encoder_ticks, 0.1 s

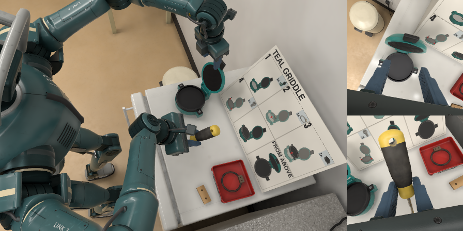R joints 132 32 -126 127 -117 62 -71, 482 -119 1043, 70 0 -71, -8 -99 -8, 26. L joints 110 17 -95 63 -84 93 -117, 595 115 1102, 20 5 -98, 32 -95 2, 50. Torso joints 376. Base. Camera 329 -354 1743, 14 41 -90, 97 -23 4
3548,2408,612,3491,717,2758,1246,26,3297,2246,965,2761,1096,3111,722,50,376,0,0,2048

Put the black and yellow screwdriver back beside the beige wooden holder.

3525,2485,617,3454,857,2746,1253,1,3278,2238,958,2728,1080,3089,676,50,376,0,0,2048
